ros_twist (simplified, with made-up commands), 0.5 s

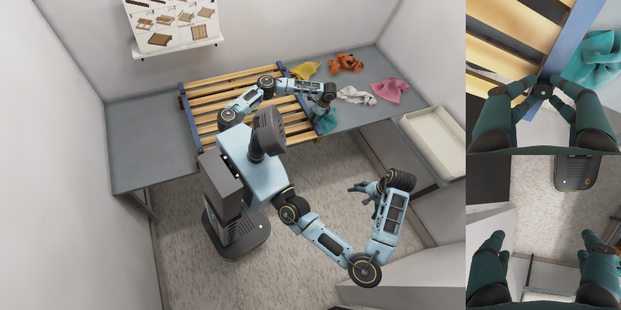R 362 -350 315, 0 0 -100, 0 100 0, 112, tips 19 -66 131, 19 66 131, -19 66 131, -19 -66 131. L 579 130 154, 0 0 -100, 98 21 0, 18, tips 19 17 131, 19 -17 131, -19 -18 131, -19 17 131. Base. Camera -258 -314 1245, 26 39 -88, 85 -52 2

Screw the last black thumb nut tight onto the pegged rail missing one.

right_twist: {linear: {x: 0.000, y: 0.000, z: 0.000}, angular: {x: 0.00, y: 0.00, z: 0.00}}
right_gripper: {position: 0.112}
right_thumb: {thumb_x: 0.000, thumb_y: 0.000, thumb_z: 0.000}
right_index: {index_x: 0.000, index_y: 0.000, index_z: 0.000}
right_middle: {middle_x: 0.000, middle_y: 0.000, middle_z: 0.000}
right_ring: {ring_x: 0.000, ring_y: 0.000, ring_z: 0.000}
left_twist: {linear: {x: 0.000, y: 0.000, z: 0.000}, angular: {x: 0.01, y: 0.00, z: 2.05}}
left_gripper: {position: 0.018}
left_thumb: {thumb_x: 0.000, thumb_y: 0.000, thumb_z: 0.000}
left_index: {index_x: 0.000, index_y: 0.000, index_z: 0.000}
left_middle: {middle_x: 0.000, middle_y: 0.000, middle_z: 0.000}
left_ring: {ring_x: 0.000, ring_y: 0.000, ring_z: 0.000}
cmd_vel: {linear: {x: 0.000, y: 0.000}, angular: {z: 0.000}}
